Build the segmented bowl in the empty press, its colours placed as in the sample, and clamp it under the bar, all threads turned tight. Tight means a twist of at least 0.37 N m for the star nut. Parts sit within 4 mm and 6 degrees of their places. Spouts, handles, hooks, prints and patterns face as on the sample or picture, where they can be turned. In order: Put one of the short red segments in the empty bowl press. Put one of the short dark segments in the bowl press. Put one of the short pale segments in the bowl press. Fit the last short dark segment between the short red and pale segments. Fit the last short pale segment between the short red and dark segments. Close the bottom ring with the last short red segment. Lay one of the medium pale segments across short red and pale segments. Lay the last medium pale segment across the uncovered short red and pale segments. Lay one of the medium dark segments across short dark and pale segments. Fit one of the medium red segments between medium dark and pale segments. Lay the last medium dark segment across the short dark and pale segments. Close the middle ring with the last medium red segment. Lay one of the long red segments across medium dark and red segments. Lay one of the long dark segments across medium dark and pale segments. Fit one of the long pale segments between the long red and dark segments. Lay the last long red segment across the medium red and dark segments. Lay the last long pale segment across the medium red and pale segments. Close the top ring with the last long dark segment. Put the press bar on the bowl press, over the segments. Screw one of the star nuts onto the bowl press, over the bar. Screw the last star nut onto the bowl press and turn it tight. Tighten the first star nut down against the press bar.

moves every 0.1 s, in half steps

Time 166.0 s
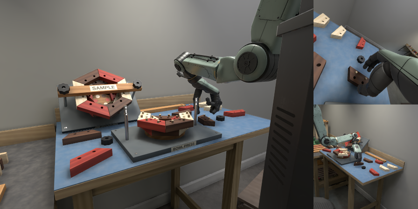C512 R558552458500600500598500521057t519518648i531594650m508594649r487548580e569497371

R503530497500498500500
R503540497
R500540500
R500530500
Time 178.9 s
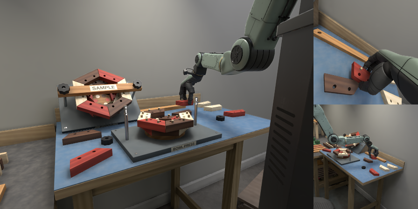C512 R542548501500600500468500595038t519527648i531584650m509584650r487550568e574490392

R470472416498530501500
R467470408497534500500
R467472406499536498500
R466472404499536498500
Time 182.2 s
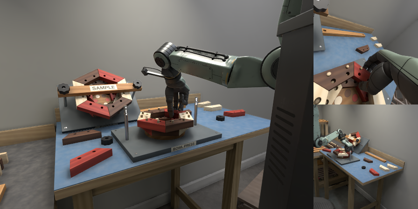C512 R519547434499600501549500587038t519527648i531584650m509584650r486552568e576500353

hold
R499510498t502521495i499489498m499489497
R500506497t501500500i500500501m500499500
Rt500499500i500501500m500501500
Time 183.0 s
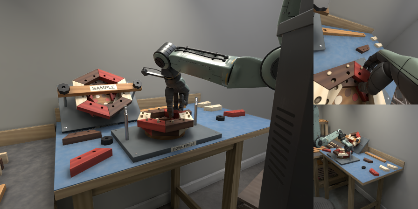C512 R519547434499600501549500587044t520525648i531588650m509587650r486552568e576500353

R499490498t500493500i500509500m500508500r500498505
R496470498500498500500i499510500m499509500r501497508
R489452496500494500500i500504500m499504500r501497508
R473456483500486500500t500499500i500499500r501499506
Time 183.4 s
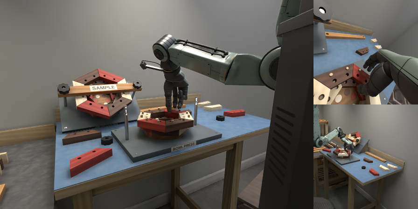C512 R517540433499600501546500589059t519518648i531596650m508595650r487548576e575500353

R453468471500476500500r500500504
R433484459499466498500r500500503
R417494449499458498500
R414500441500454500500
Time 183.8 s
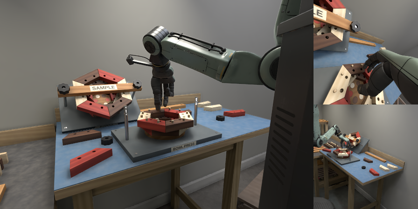C512 R501537423500600501519499598057t519518648i531594650m508595650r487548579e573500353

R415500440498454501500
R418500437498452501500
R420500433498452501500
R422500429498452501500
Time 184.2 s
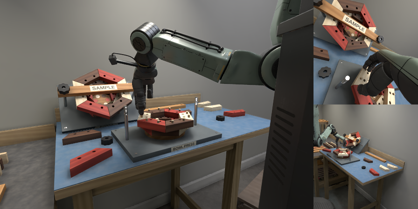C512 R483536409500600501483499599057t519518648i531594650m508595650r487548580e572500352

R424500425498452501500
R429500421498452501500
R433502420497452503500
R437514419497454503500
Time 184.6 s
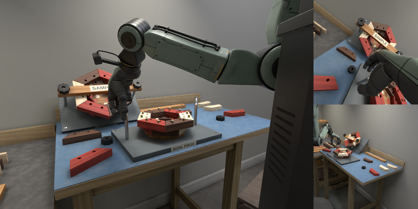C512 R467537391500600500449500586057t519518648i531594650m508595650r487548580e569500351

R442526419498456501500
R448538423498458501500
R453544430498462501500
R461542439498468501500
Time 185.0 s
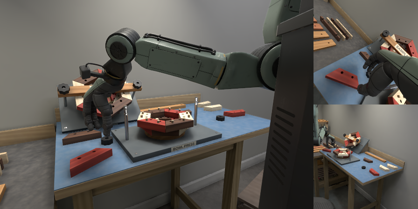C512 R456545374501600501425500566057t519518648i531594650m508595650r487548580e566499350

R470538450497474503500
R478534464497482503500
R487528477498488501500
R493516488
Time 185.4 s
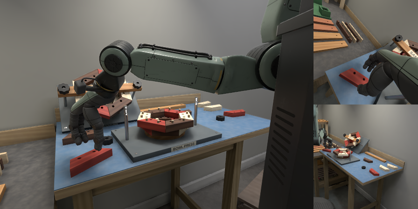C512 R452552367501600500417501556057t519518648i531594650m508595650r487548580e565499349

hold
hold
hold
R501514502
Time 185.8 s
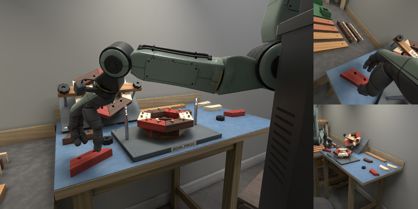C512 R451552367500600500417500556057t519518648i531594650m508595650r487548580e565499349

R500530500
R502540499
R502540499
R500530500
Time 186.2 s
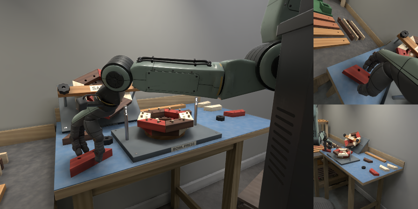C512 R452561367500600499417501556057t519518648i531594650m508595650r487548580e565499349

R500518500
R500508500
hold
R500500500
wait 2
Rt500503500i500497500m500496500
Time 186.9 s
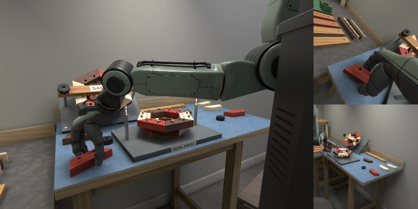C512 R451563367500600499417500556057t519518648i531594650m508595650r487548580e565499349

Rt500505500i500495500m500495500
Ri500495500m500495500
Rt500504500i500495500m500495500
Rt500504500i500495500m500495500
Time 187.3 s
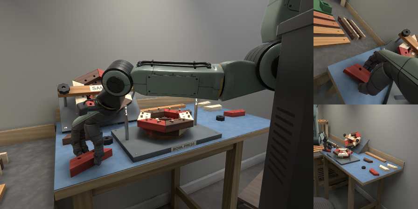C512 R451562367500600500417500556047t519523648i531589650m508589650r487548580e565499349

Ri500495500m500495500
Rt500504500i500495500m500495500
Rt500506499i499497499m500497499
Rt502522496i499491498m500491497r500501497
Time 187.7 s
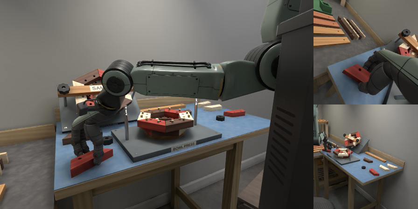C512 R452562367500600500417500556041t519524649i531585650m508585650r487548580e565499349

Rt503536489i498484496m500484494r500500496
R508486501501502502500t504540487i498481495m499481493
R525464503501510502500t504541486i498478494m499479492r500500497
R547450503500520500500r500500497
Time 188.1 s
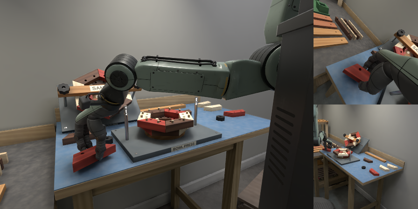C512 R455557367499600500421499561038t520527649i531584650m508584650r487549575e568500349

R569442506499528498500r500500497
R584442512499536498500i497479494r500500497
R589446515500540500500r500501497
R592452521502542499500
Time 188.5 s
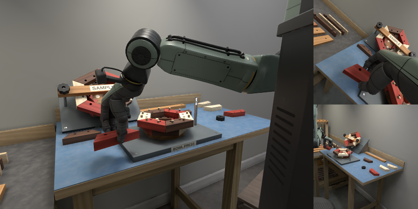C512 R474545370498600500440499580038t520527649i531584650m508584650r487549571e580501348

R594454530500544497500r500501497
R591458539500544497500
R587464548500544497500
R581470553500544497500t504541485r500502498
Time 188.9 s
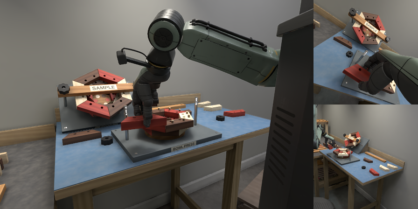C512 R493536379499600500470500595038t520527649i531584650m508584650r487550569e590500348

R575478558500542497500
R564488554500536497500
R551498547500530497500
R537506537500522497500
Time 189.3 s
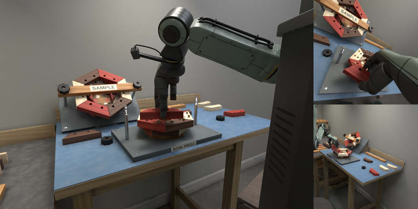C512 R506534390499600500495500600038t520527649i531584650m508584650r487552567e594500346

R526512525502516499500
R516510513502510499500
R507504505
hold
hold
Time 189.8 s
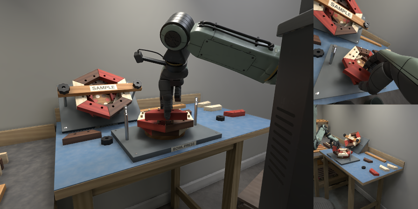C512 R509536393500600500501500600038t520527649i531584650m508584650r487552567e595500345

R500500500
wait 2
R500504500
R498508501
R498508501
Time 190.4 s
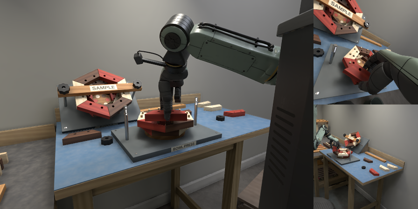C512 R509537393500600500501500600038t520527649i531584650m508584650r487552567e595500345

R500506500
R500506500
R500508500
R500512500
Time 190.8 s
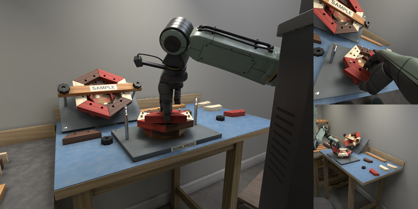C512 R509538393500600500501500600038t519527649i531584650m508584650r487552567e595500345

R500518500
R500518500
R502514499
hold
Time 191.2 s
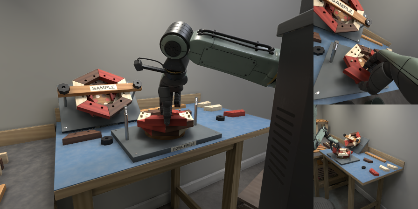C512 R509541393499600500501500600038t519527648i531584650m508584650r487552567e596499345

hold
R500510500
hold
Rt503532491i499484496m499485495
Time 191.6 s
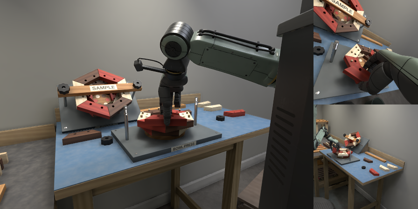C512 R509541393499600501501499600038t519527648i531584650m508584649r487552567e596499345

R500508500t501511498i500495499m500495499
R500506500t500499500i500501500m501500500
R500504500m500501500
R501502502i500501500m500501500
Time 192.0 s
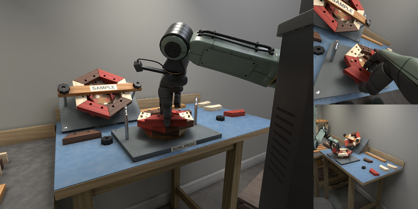C512 R509541393500600500501500600043t519524649i531585650m508585650r487552567e596500345

R501498502t500501500i500501500m500501500
R500496500t500498500i500503500m500503500
R500496500t500494500i499507500m500507500r500499504
R500492500t500492500i500509500m500509500r500498506
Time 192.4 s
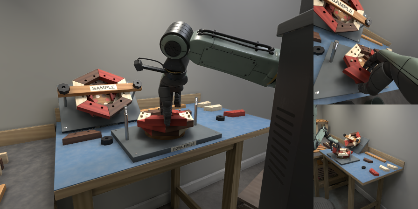C512 R509541393500600500501500600051t519521649i530590650m508590650r487551569e596499345

R499474506500498500500t500495500i500506500m500506500r500499506
R500458516500496500500t500499500i500502500m500502500r500499507
R503464536500494500500r500499506
R504480559500490500500r500498505
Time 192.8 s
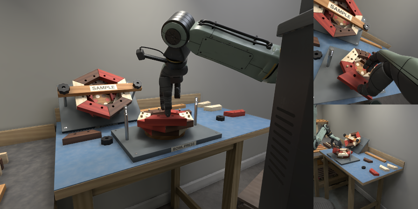C512 R509534399500600500497500600057t519518649i530594650m508594650r487549578e594500345

R506494577500486500500r500499503
R508500589500482500500
R509504593501482502500
R511508596503482500500
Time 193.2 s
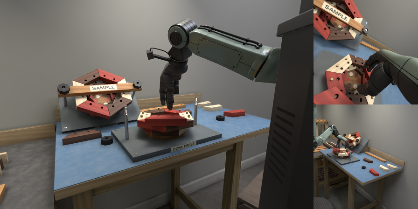C512 R511534418500600499483501599057t519518649i530594650m508594650r487548580e590500343

R514510600503482500500
R518510601503480500500
R522512600503480500500
R526512602503480500500
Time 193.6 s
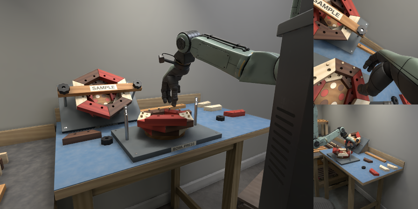C512 R515536441500600499468501595057t519518649i530594650m508594650r487548580e582501348

R530512604503480500500
R536516602501480502500
R541520601500480500500
R542522600502480499500
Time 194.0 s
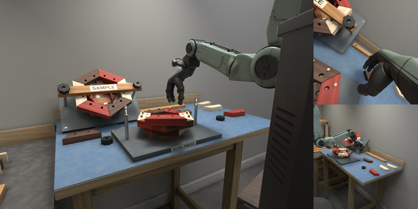C512 R523540464500600499454501589057t519518649i530594650m508594650r487548580e576500361

R544524596503480500500
R546528589503482500500
R543530581503484500500
R536532566500486500500
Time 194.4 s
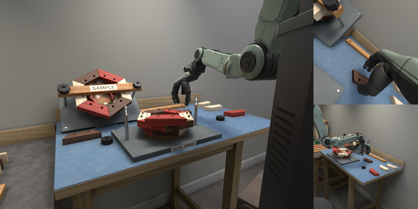C512 R533546483500600499442500581057t519518649i530594650m508594650r487548580e575496376

R527532550500490500500
R521530535503494500500
R512522521503496500500
R503510507
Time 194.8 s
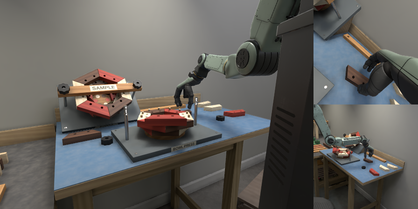C512 R537552490500600500438500578057t519518649i530594650m508594650r487548580e575494384

hold
hold
hold
R500516500
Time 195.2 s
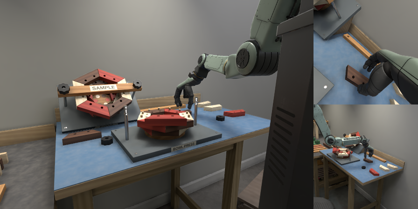C512 R537552490500600500438500578057t519518649i530594650m508594650r487548580e575494384

R500532500
R500540500
R500538500
R502530499
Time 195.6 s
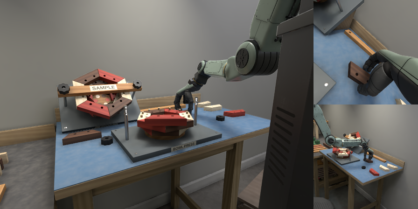C512 R537561490500600500438500578057t519518649i530594650m508594650r487548580e575493385

R502520499
hold
R500502500
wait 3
Rt500504500i500497500m500496500
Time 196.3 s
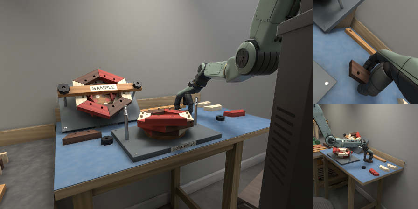C512 R537563490500600500438500578057t519518649i530594650m508594650r487548580e575493385

Rt500505500i500495500m500495500
Rt500505500m500495500
Rt500504500i500495500m500495500
Rt500504500i500495500m500495500
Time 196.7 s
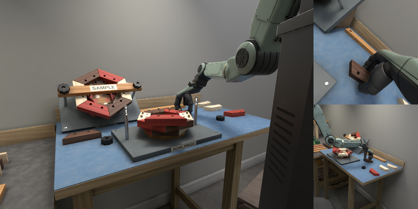C512 R537562490500600500438500578047t519523649i530589650m508589650r487548580e575493385

Rt500504500m500495500
Rt500504500i500495500m500495500
Rt501507499i500497500m500497499
Rt502523495i499490498m500490497r500500497
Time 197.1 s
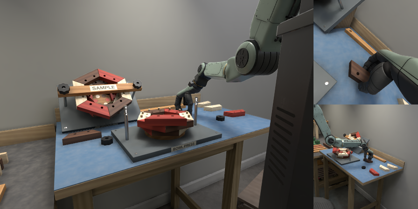C512 R537562490500600500438500578041t520525649i531585650m508585650r487548580e575493385

Rt503537488i498484495m499484493r500500496
R494488492500498500500t504541485i498481494m499481492
R485464481500496500500t504541485i498479494m499479492r500500496
R469448466500494500500
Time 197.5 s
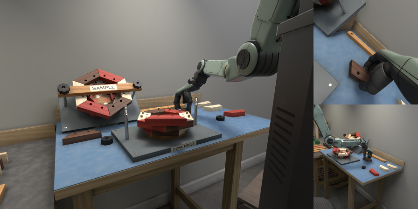C512 R535557487500600500436500577038t520528648i530585650m508585650r487548574e575494383

R453442448500490500500t504540486r500500497
R444444434499488498500r500501497
R441446430499488498500
R439448428498486501500r500501497
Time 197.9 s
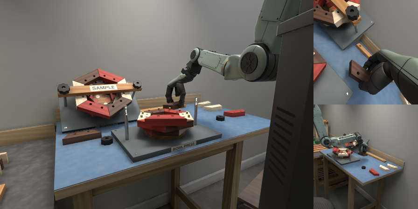C512 R522545472501600501430500571038t520528649i531585650m508585650r487549571e574497374

R436450428498486501500
R435454426498486501500r500501497
R434460425498486501500
R434472422497486500500
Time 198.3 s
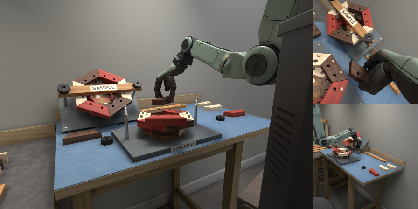C512 R508536456500600501423500564038t520528649i531585650m508585650r487550568e573498366

R430480420497484500500r499501499
R433488423498484501500
R438492427498486501500
R446496436498488501500
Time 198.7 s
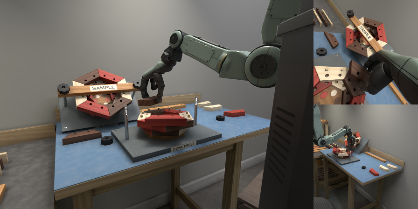C512 R494533439501600500416500555038t520528649i531585650m508585650r486551567e572499361

R456504448498490501500
R467512462498494501500
R479516474498496501500
R487512484
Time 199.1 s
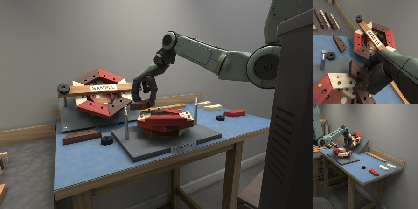C512 R487536431501600500414501551038t520528649i531585650m508585650r486551567e572499359

R496504495501498502500
hold
hold
R500498500498500501500
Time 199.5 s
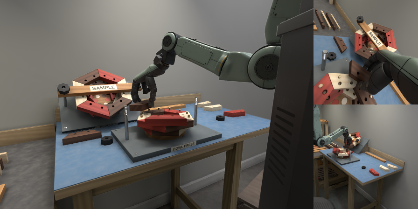C512 R487536431500600500414500550038t520528649i531585650m508585650r486551567e572500358

hold
hold
R500504500
R500508500498500501500
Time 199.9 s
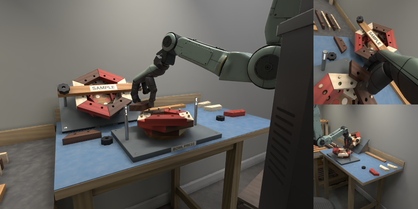C512 R487537431500600500413500550038t520528649i531585650m508585650r486551567e572500359

R502508499
R503506500
R500506500
R500508500
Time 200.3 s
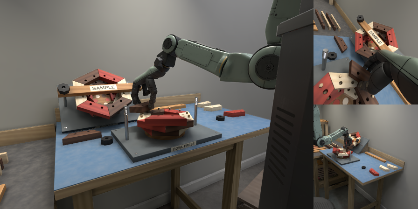C512 R487538431499600499413500550038t520528649i531585650m508585650r486551567e573500358

R500512500
R502516499
R503516497
R503516497
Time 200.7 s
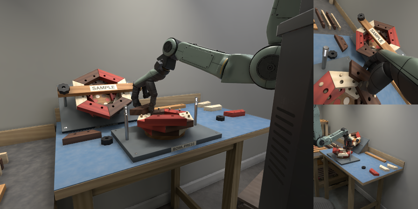C512 R487541431499600499414499550038t520528648i531585650m508585650r486551567e573500358

hold
hold
R502510499500498500500
hold
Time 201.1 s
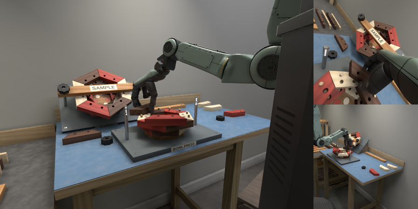C512 R487541431499600500413499550038t520528648i531585650m508585650r486551567e573500358

hold
R503508497t502531491i498484496m499484495
R503506497t501511498i499494499m500494499
R502504499t500499500i500501500m501500500
Rm500501500
